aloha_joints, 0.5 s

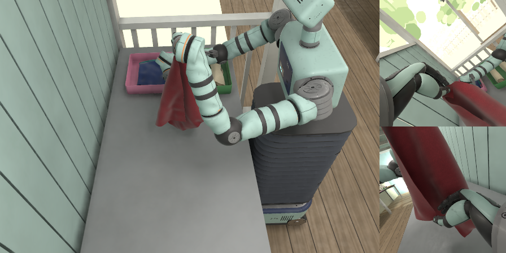R joints 61 16 -21 66 131 -100 37, 496 46 203, -74 51 -44, 56 83 0, 15, tips 13 26 105, 18 53 105, 3 54 105. L joints 81 35 -1 89 127 -119 29, 512 98 473, 13 -39 -91, -28 87 -41, 0, tips 13 -34 103, 17 -45 104, 4 -44 104. Torso joints 239. Base. Camera 483 920 1067, 0 -65 -76, -100 2 -2
[1.419, 0.610, -0.010, 1.545, 2.215, -2.076, 0.500, 0.00, 0.013, -0.034, 0.103, 0.017, -0.045, 0.104, 0.004, -0.044, 0.104, 1.062, 0.274, -0.371, 1.151, 2.281, -1.739, 0.649, 0.18, 0.013, 0.026, 0.105, 0.018, 0.053, 0.105, 0.003, 0.054, 0.105, 0.239, 0.000, 0.000, 0.000]

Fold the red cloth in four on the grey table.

[1.419, 0.611, -0.010, 1.545, 2.216, -2.076, 0.500, 0.00, 0.014, -0.044, 0.100, 0.017, -0.039, 0.102, 0.004, -0.041, 0.103, 1.043, 0.269, -0.379, 1.186, 2.262, -1.720, 0.658, 0.18, 0.013, 0.026, 0.105, 0.018, 0.053, 0.105, 0.003, 0.053, 0.105, 0.239, 0.000, 0.000, 0.000]
